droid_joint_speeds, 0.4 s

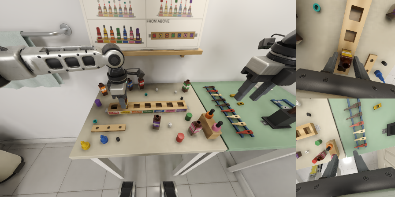R joints 100 75 -79 119 -77 107 -134, 349 -319 172, 0 0 -100, 0 -100 0, 42. L joints 95 33 -97 102 93 -86 -19, 433 109 60, 0 0 -100, -100 -4 0, 42. Torso joints 367. Base. Head 0 45. Camera 121 0 393, 71 0 -71, 0 -100 0

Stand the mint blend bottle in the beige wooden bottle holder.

[0.00, 0.00, 0.00, 0.00, 0.00, 0.00, 0.01, 0.62, 0.10, 0.20, 0.20, 0.12, 0.18, 0.00, 0.20, 0.61, 0.000, 0.000, 0.000, 0.000, 0.00, 0.00]
